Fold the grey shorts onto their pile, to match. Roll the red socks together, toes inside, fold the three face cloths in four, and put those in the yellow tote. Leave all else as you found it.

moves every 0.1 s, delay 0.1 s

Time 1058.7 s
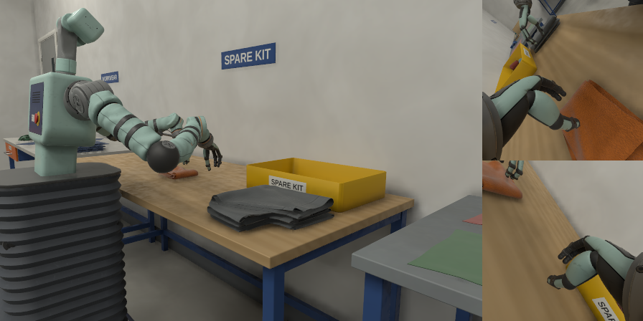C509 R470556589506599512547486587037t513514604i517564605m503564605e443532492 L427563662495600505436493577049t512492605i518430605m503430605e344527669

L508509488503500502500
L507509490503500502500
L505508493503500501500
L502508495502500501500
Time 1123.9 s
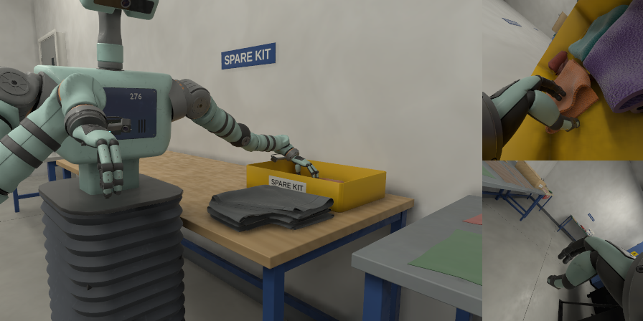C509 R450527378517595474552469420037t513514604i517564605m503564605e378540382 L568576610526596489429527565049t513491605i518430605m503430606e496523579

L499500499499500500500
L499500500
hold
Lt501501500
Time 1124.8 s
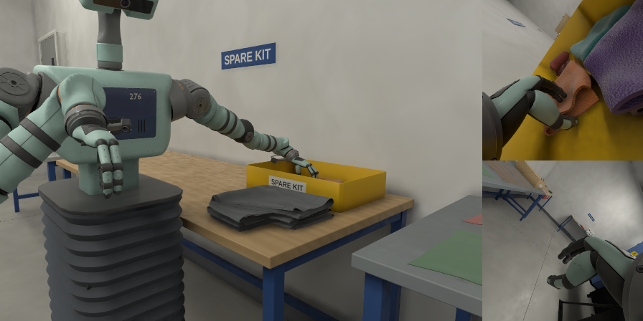C509 R450527378517595474552469420037t513514604i517564605m503564605e379540382 L569576610527595487429529564039t513487604i518436605m503435606e499520579

L500499496499501498500t500496500
L500498497499501498500
L499498498t501496499i500504499m500502499
Lt501491499i500507499m500504499
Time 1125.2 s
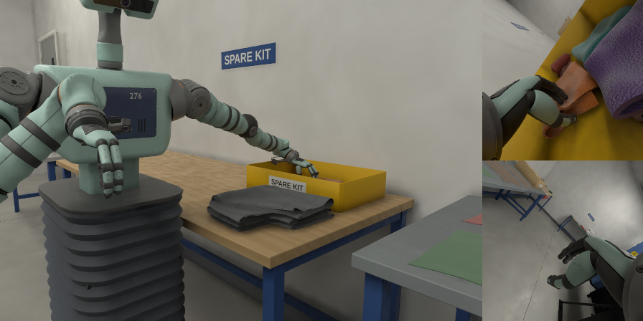C509 R450527378517595474552469420037t513514604i517564605m503564605e378539382 L570576609530594484430533564030t512483604i518440605m503440606e502516579

Lt501487497i500509498m500505498
Lt501490498m500505499
Lt500496499i500504499
Lt500501501
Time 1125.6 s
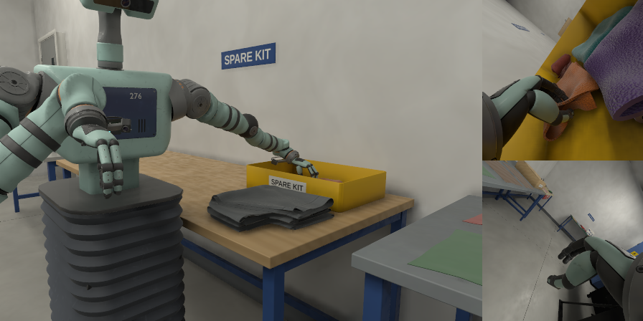C509 R450527377517595474552469420037t513514604i517564605m503564605e378539382 L570576608530594484431533564014t513472602i518447604m503445604e503515579

Li500502500e495509500
L499498500t500496499i500505499m500503500e490517500
L499497499t501490497i500508498m500505499
L499497498501500500500t501489497i499508498m500505499
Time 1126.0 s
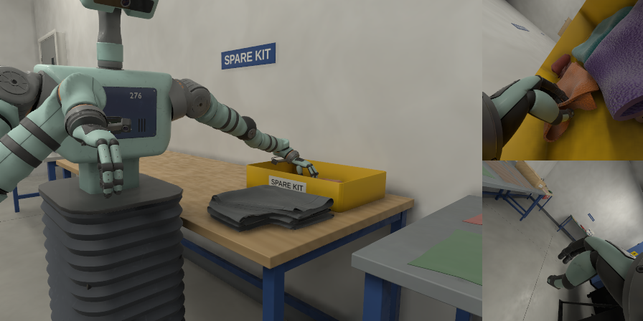C509 R450527378517595474552469420037t513514604i517564605m503564605e378539382 L570576608530594484431533564013t513473603i518448604m503446604e500518579

L499497498m500504499
L499498498501499500500i499506499
L500498498t501491497i500507498m500503499
L500497498501500501500m500504500
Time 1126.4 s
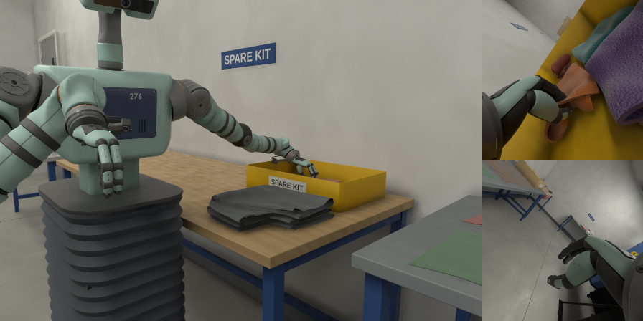C509 R450527378517595474552469420037t513514604i517564605m503564605e378540382 L570576608530594486430532564006t513469603i517451604m503450603e496525579

Lt501490497i500507498
L499498499i500508498
Lt501489497m500503499
Lt501488496i500509497m501504499
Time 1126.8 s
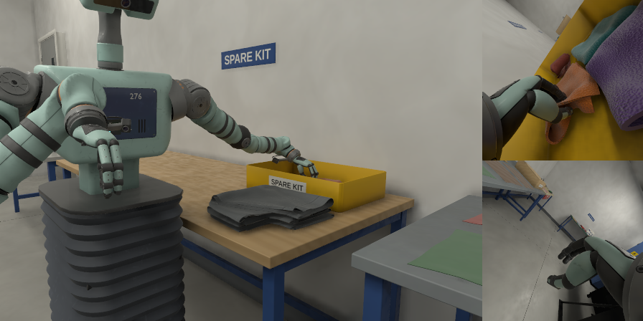C509 R450527378517595474552469420037t513514604i517564605m503564605e378540382 L570575607529595487430530564005t514470603i518452605m503452604e496526578

hold
Li499509497m500504499
L499496499501500500500t501487496
L500493499m500504498
L501490498502501499500t501486495i500510496m500504498
L501487497503502499500m500505498
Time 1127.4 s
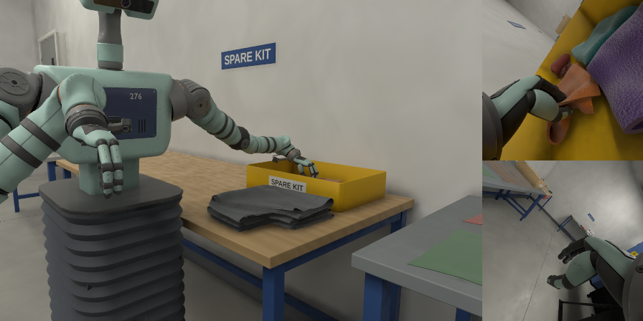C509 R450527378517595474552469420037t513514604i517564605m503564605e378540382 L570574607529595487430530565004t513470604i517452605m503453605e495527578

L501487496503501500500
L502487496504501500500
L503487496504501500500
L502488496504501501500
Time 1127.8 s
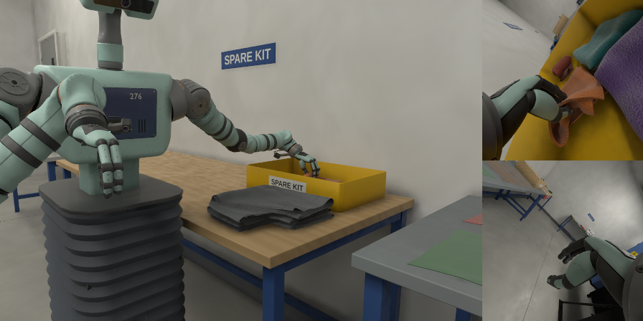C509 R450527378517595474552469420037t513514604i517564605m503564605e378540382 L572569606529596492431526568004t514469604i518452605m503454604e492529579

L501490496503501501500
L501492497502501500500
L500495498
hold
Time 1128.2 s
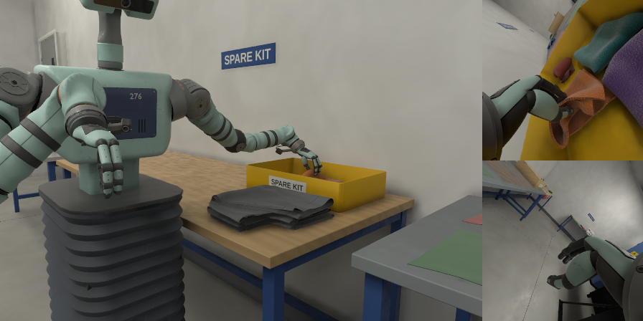C509 R450527378517595474552469420037t513514604i517564605m503564605e378540382 L573566604527596497432522570004t514469604i518452605m503454604e491529579

hold
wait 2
L500495499
L502491497
L504488494501501500500
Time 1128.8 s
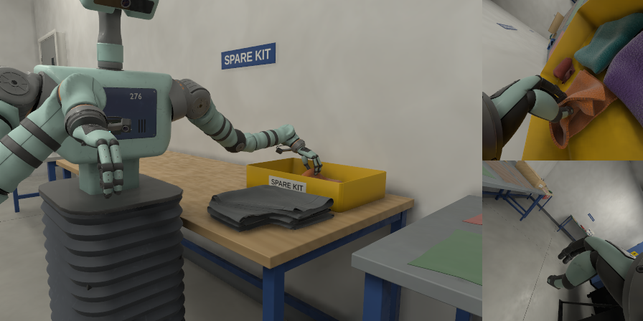C509 R450527378517595474552469420037t513514604i517564605m503564605e378540382 L573565604527596497432522570004t514469604i518452605m503454604e491529579

L505486493
L506485492501501501500
L506486491
L507487491501500500500
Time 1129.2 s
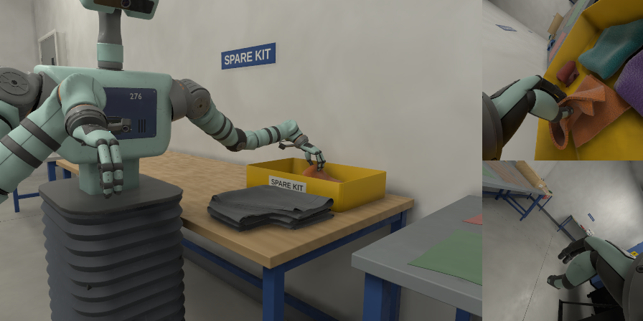C509 R450527378517595474552469420037t513514604i517564605m503564605e378540382 L576560601526596498433520571004t514469604i518452605m503454604e492528579

L508488490501500500500
L508488489501501501500
L508489489501501501500
L509490489
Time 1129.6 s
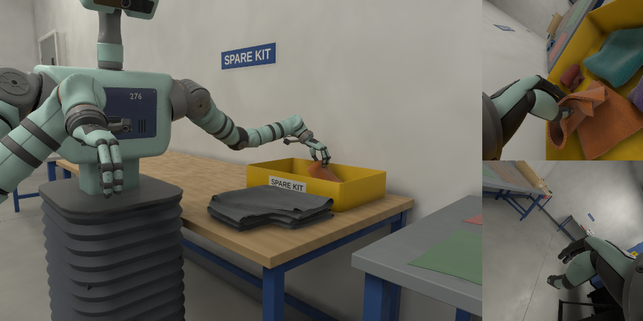C509 R450527378517595474552469420037t513514604i517564605m503564605e378540382 L580555597525597499433518572004t514469604i518452605m503454604e494527579

L509490488501500500500
L509492488501501501500
L509494488
L509495487500501500500
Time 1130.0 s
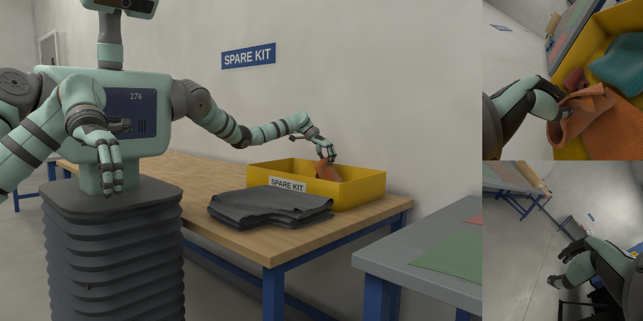C509 R450527378517595474552469420037t513514604i517564605m503564605e378540382 L584552592524597501433516573004t514470604i518452605m503454604e497525578

L509496487
L509498487500501499500
L508500488
L506501491
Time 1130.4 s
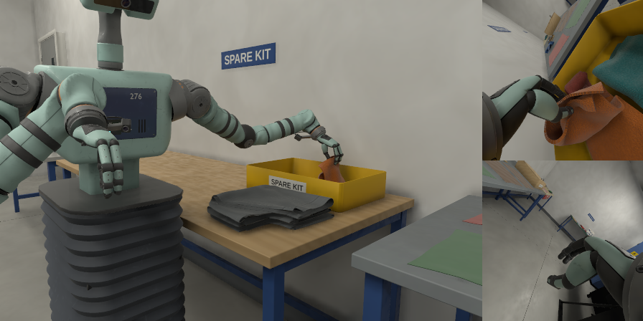C509 R450527378517595474552469420037t513514604i517564605m503564605e378540382 L589552586524597500434516573004t514469604i518452605m503454604e500525575

L504501493
L501500496
L499499499
hold
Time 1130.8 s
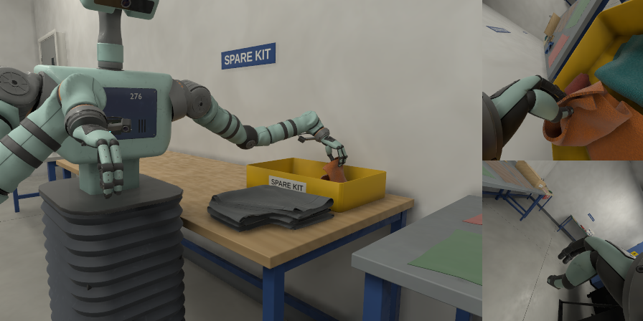C509 R450527378517595474552469420037t513514604i517564605m503564605e378540382 L592553583524597500434516574004t514469604i518452605m503454604e502526574

hold
hold
hold
hold
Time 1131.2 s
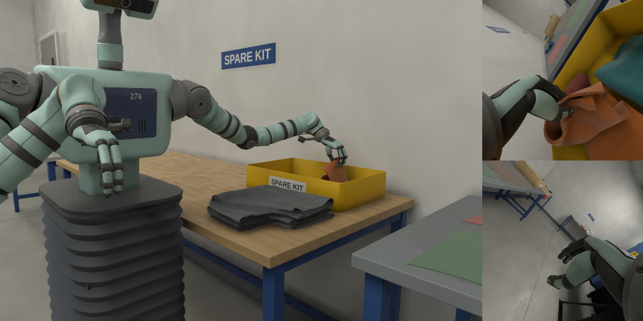C509 R450527378517595474552469420037t513514604i517564605m503564605e378540382 L592553583525597500434516574004t514469604i518452605m503454604e502526574

hold
hold
hold
hold
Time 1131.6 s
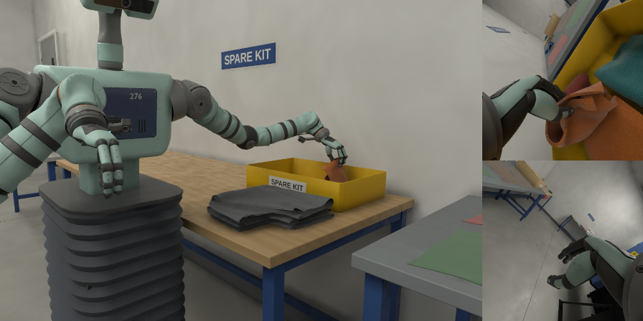C509 R450527378517595474552469420037t513514604i517564605m503564605e378540382 L592553583525597500434516574004t514469604i518452605m503454604e502526574

hold
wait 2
L499496499501500500500
L500495498501500501500
L501493498501500501500
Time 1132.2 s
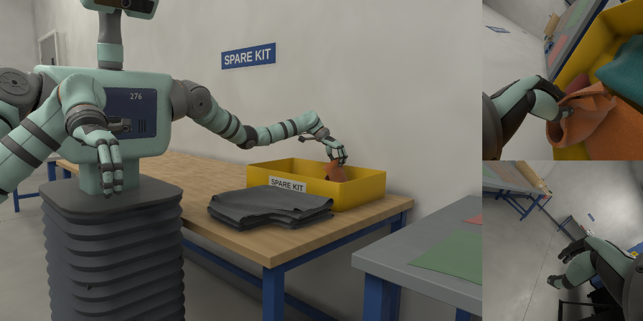C509 R450527378517595474552469420037t513514604i517564605m503564605e378540382 L592552583524597501434516574004t514469604i518452605m503454604e502526574

L501492497
L501491497501499501500
L501491497
L501492497501500501500
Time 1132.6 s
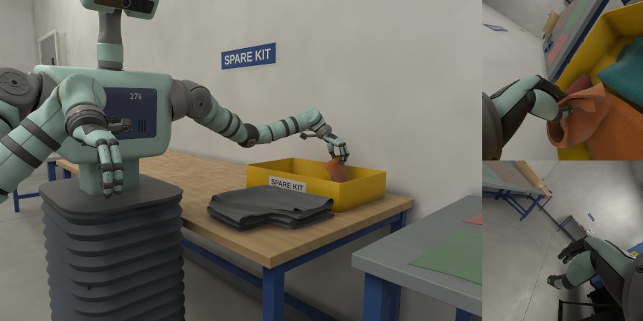C509 R450527378517595474552469420037t513514604i517564605m503564605e378540382 L593550581522597503433513573004t514470604i518452605m503454604e503524574

L500494498
hold
L499497500
hold
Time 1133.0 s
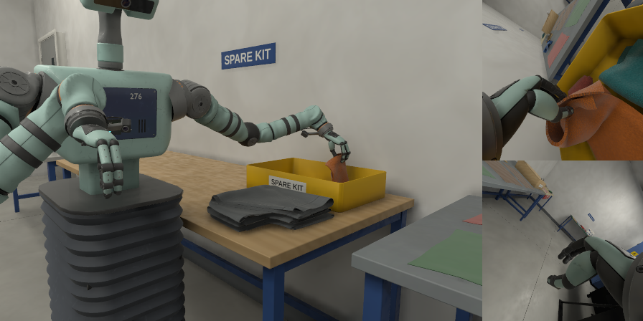C509 R450527378517595474552469420037t513514604i517564605m503564605e378540382 L593548581522598503433512574004t514470604i518452605m503454604e504523574

hold
hold
L497500502
L495501504
L492502506500499500500
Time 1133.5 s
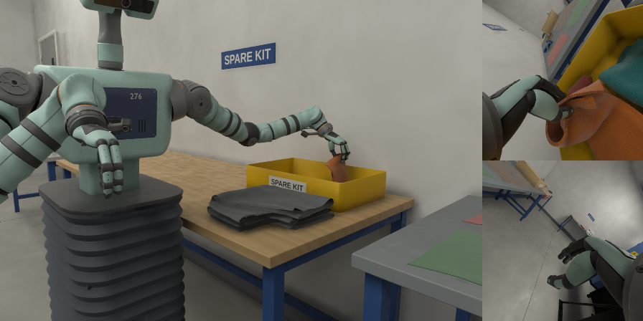C509 R450527377517595474552469420037t513514604i517564605m503564605e378540382 L593549581522598503433512574004t514470604i518452605m503454604e504523574

L490503508
L490504509500499499500
L491505509500499500500
L491506508
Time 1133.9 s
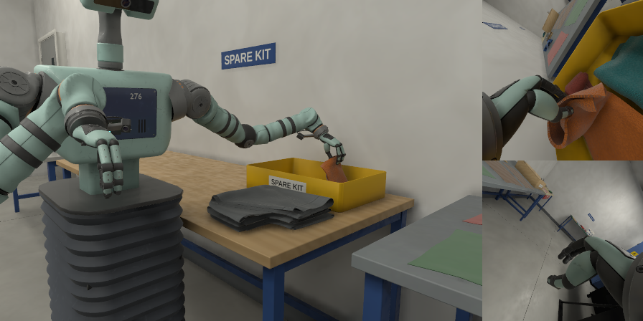C509 R450527378517595474552469420037t513514604i517564605m503564605e378540382 L590551585522597504432513572004t514470604i518453605m503454604e501525576

L491506508500499500500
L491505508500499500500
L491506508501499501500
L491506508
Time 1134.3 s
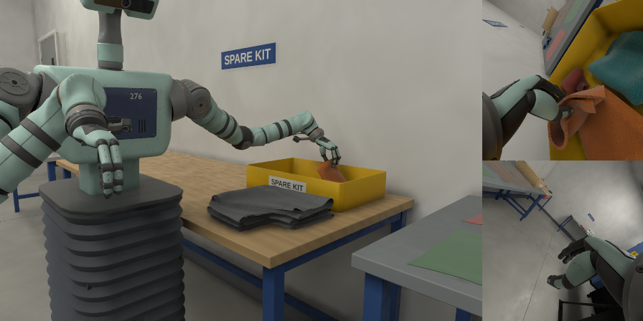C509 R450527378517595474552469420037t513514604i517564605m503564605e378540382 L586554588521598504431512572004t514470604i518453605m503454604e498526577

L491506507
L491507507501499501500
L492508507
L492508506501499501500
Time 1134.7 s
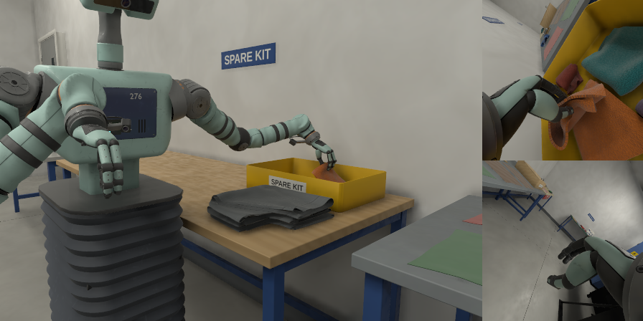C509 R450527378517595474552469420037t513514604i517564605m503564605e378540382 L583558591520598505430511571004t514470604i518453605m503454604e495528577

L492508506501498501500
L493508506502499501500
L494508505502499501500
L494507504501499501500
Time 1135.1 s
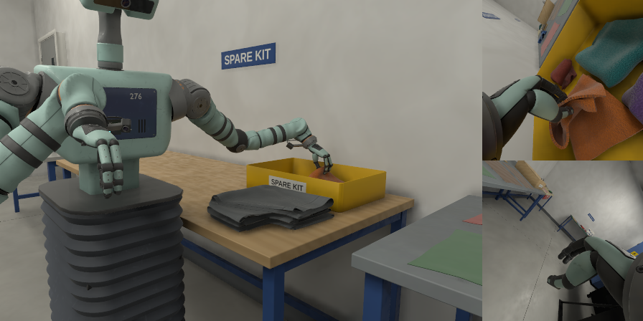C509 R450527378517595474552469420037t513514604i517564605m503564605e378540382 L580563594518598508429508570004t514470604i518453605m503454604e493529578

L495504503
L497501502
hold
hold
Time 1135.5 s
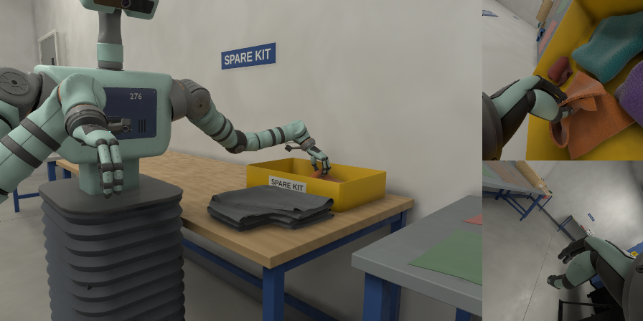C509 R450527378517595474552469420037t513514604i517564605m503564605e378540382 L579565595518598508428507570004t514470604i518453605m503454604e492530578

L498500501502500501500
L496501502503499503500
L495503504504499504500
L495505505506500505500
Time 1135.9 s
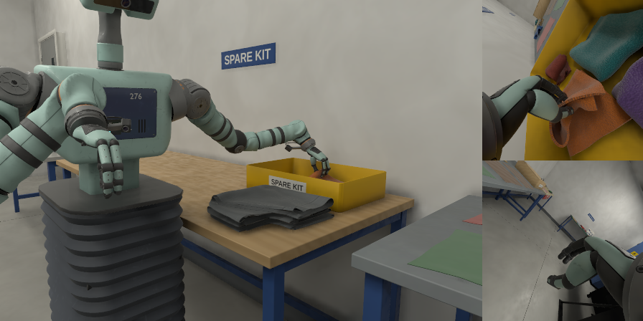C509 R450527378517595474552469420037t513514604i517564605m503564605e378540382 L578566596515598511428503569004t514470604i518453605m503454604e492530578

L495505504507499505500
L495504504506499505500
L495503504506499506500
L496503503506499506500
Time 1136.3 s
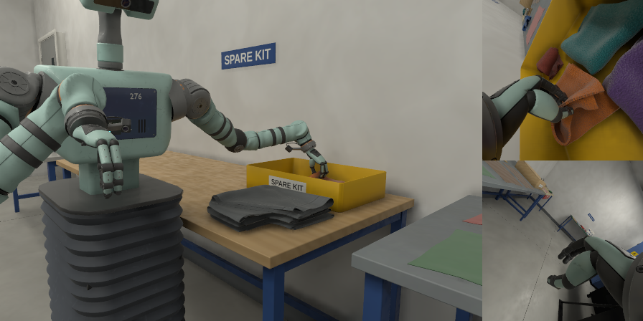C509 R450527378517595474552469420037t513514604i517564605m503564605e378540382 L576569598507598521427490568004t514470604i518453604m503455604e492529579

L497503502506499505500
L497502502507499505500
L497502502507499506500
L497502502506499506500i499509497
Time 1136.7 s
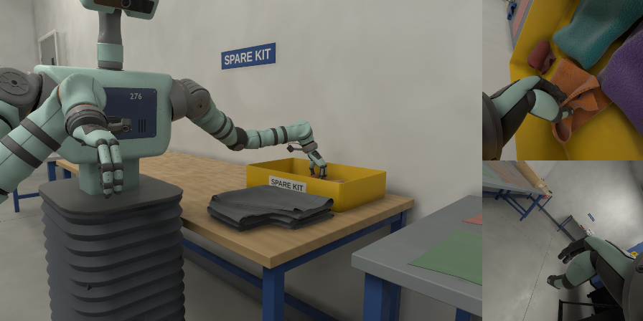C509 R450527378517595474552469420037t513514604i517564605m503564605e378540382 L575571600498595531428477565004t514471604i518454604m503455604e493528579

L497501501504500504500
L498500500503500503500t501484494
Li499509497
hold
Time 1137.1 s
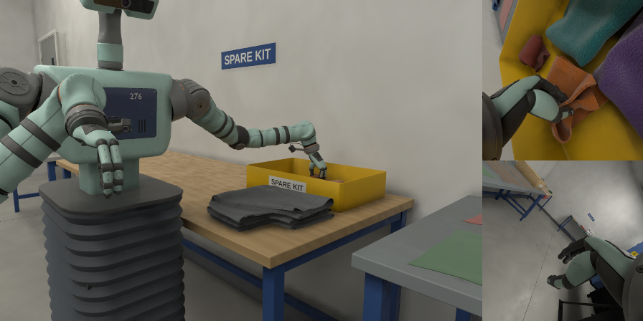C509 R450527378517595474552469420037t513514604i517564605m503564605e378540382 L574572600492593536429469563004t514471604i518455604m503455604e494526579

Lm501504499
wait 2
L499499501
L500499502500501500500
L501499503500503500500
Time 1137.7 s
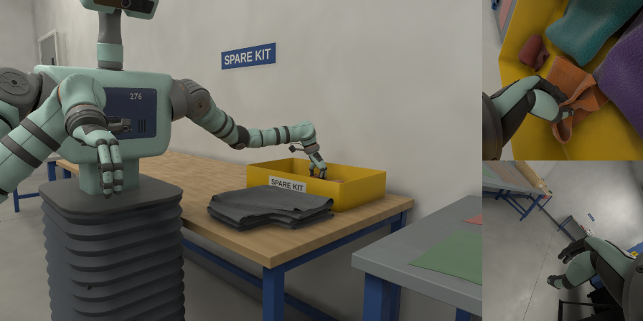C509 R450527378517595474552469420037t513514604i517564605m503564605e378540382 L574572601492593536429469563004t514472604i518455605m504456604e495526579

L501499503500503499500t500482494
L501498503500503499500
L501498502i499509497
L500498501i499510496m500504498
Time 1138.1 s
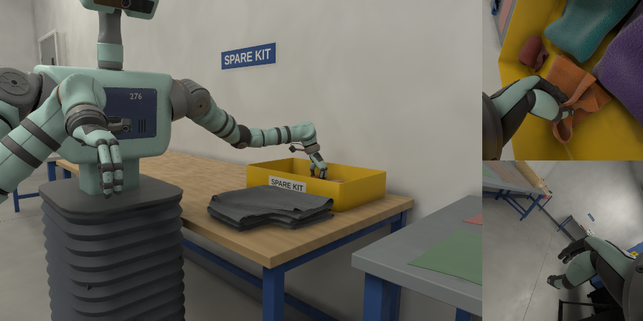C509 R450527378517595474552469420037t513514604i517564605m503564605e378540382 L575573602494593536432470567004t514471605i518455605m504456604e496525578

hold
Lm500505498
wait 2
Lt500481493
Lt500482493m500504498
L498498501t500489496i499503499m500498500
L497498502t499503499i500490501m500487501
L496498503t499513500i500481501m500482501
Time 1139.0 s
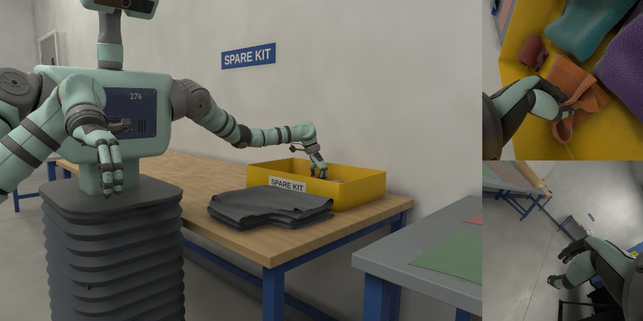C509 R450527378517595474552469420037t513514604i517564605m503564605e378540382 L575573602494593536432470567005t514472605i518455605m503454605e497525578

L496497503t499516500i500481500m500482500
L496497502i499484499
L497498502t500506500i499489499m500495500
L497498502499501499500i500492499
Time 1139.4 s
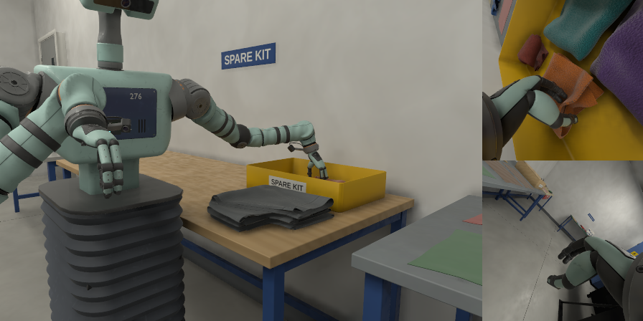C509 R450527378517595474552469420037t513514604i517564605m503564605e378540382 L574572603494593536432470567036t513485605i518436605m503436605e496525579

L497497502
L497497502i500498500
L496498502t500499500
L496498502i500501501
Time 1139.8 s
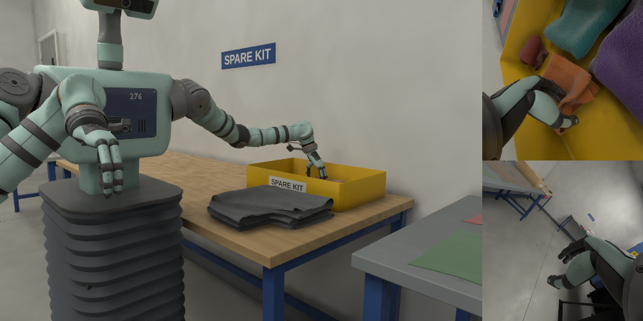C509 R450527378517595474552469420037t513514604i517564605m503564605e378540382 L573572604495593535432471568042t513487605i517429604m503435605e495525579

L496497502i500503501
L496497502i501504501
L497498502i501504500
Li500504500
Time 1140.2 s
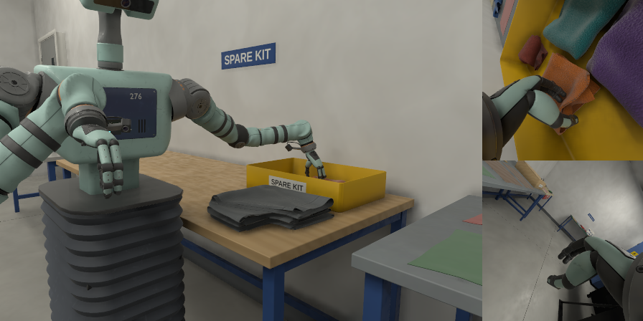C509 R450527378517595474552469420037t513514604i517564605m503564605e378540382 L572572605495593535432471567040t513486605i518432606m503435605e494525580

L498498501
Li500503500
hold
L499498500
L499496500499500499500
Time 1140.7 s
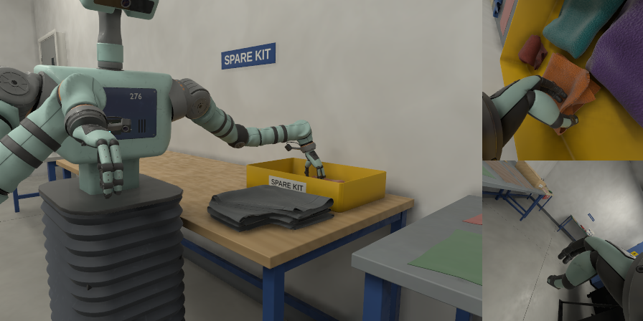C509 R450527378517595474552469420037t513514604i517564605m503564605e378540382 L572572605495593535432471567038t513486605i518436605m503435605e494525580

L499494500498500498500
L499492500498501498500i500499500
L499490501497501497500
L499490501497501497500
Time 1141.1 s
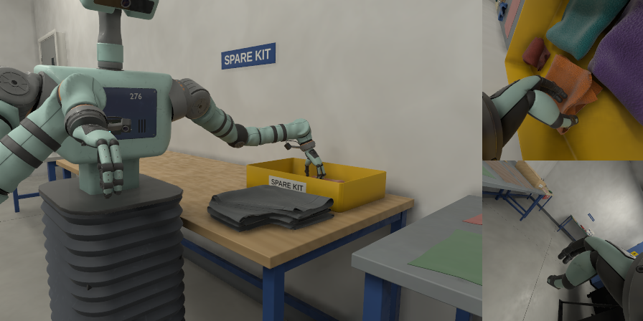C509 R450527378517595474552469420037t513514604i517564605m503564605e378540382 L572569605498594533432474569038t513486605i518436605m503435605e493525581

L499493500
L499496500499500499500
hold
hold
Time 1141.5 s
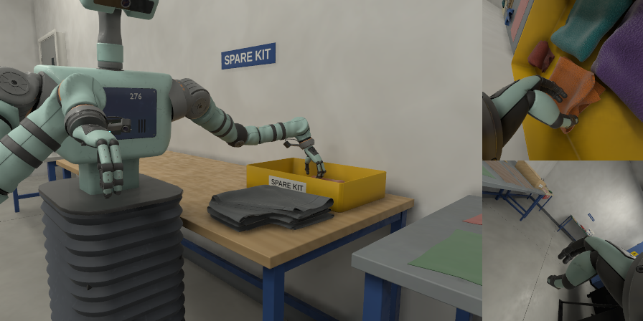C509 R450527378517595474552469420037t513514604i517564605m503564605e378540382 L573568605500595530432478570039t513486605i518435605m503435605e493524581

L496498495501500501500e498505498
L493497488502499503500
L490497484503499504500
L488498482503499505500
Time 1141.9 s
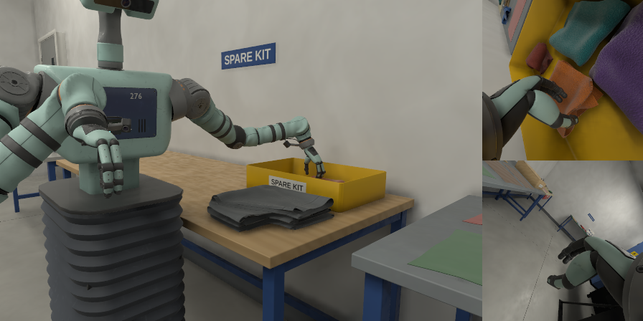C509 R450527378517595474552469420037t513514604i517564605m503564605e378540382 L571567602497595532432474569039t513486605i518435605m503435605e491526581

L489499484503499506500
L490499489504499506500
L491500494503499506500
L491502498502499506500
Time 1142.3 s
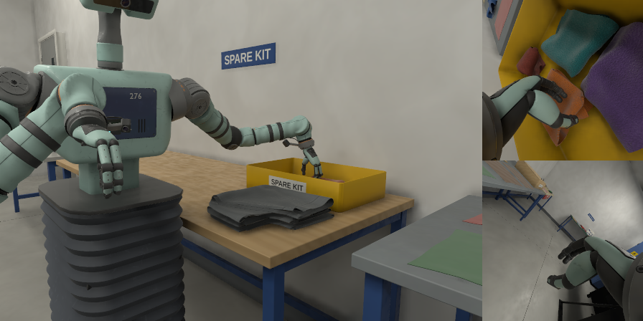C509 R450527377517595474552469420037t513514604i517564605m503564605e378540382 L566567596489592538433465566039t513486605i518435605m503435605e487527582

L492503502502499505500
L492504504501499504500
L492503505500499503500
L492502506500500501500
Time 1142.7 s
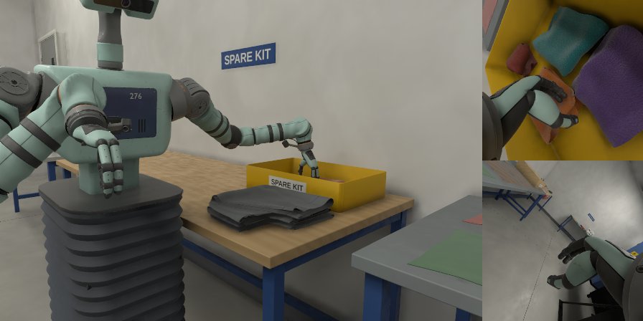C509 R450527378517595474552469420037t513514604i517564605m503564605e378540382 L563570597482590540435458564039t513486605i518435605m503435605e487526583

L493502506
L494501506
L494500505
L495500503
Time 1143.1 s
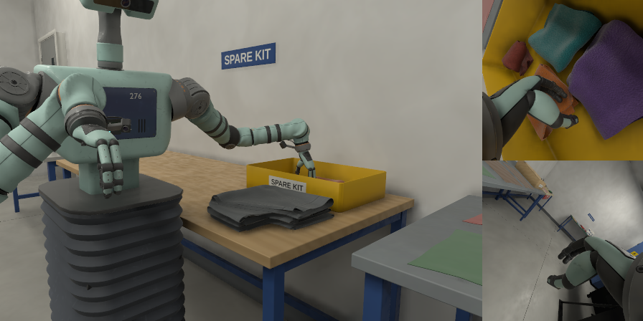C509 R450527378517595474552469420037t513514604i517564605m503564605e378540382 L561571600481590540436458564039t513486605i518435605m503435605e485526584

hold
hold
hold
L499497501
L499495501499500499500
